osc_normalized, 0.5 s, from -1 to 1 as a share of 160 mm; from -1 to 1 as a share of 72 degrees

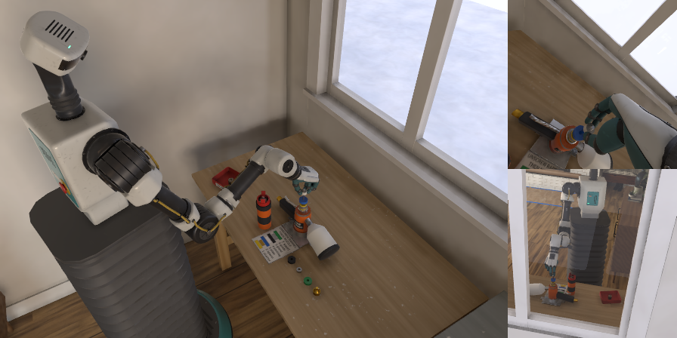R 552 -285 226, 1 0 -100, 97 -24 1, 12, tips 15 32 124, 24 59 126, 6 60 126, -10 43 56, -22 41 50. Base. Camera -222 -911 1213, 49 56 -66, 72 -69 -5

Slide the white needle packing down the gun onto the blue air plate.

[-0.013, -0.001, 0.078, -0.002, 0.008, 0.006, 0.42, 0.000, -0.098, 0.009, 0.011, 0.091, 0.007, 0.004, 0.081, 0.008, 0.001, 0.005, 0.028, 0.003, -0.013, 0.037, 0.000, 0.000, 0.000]
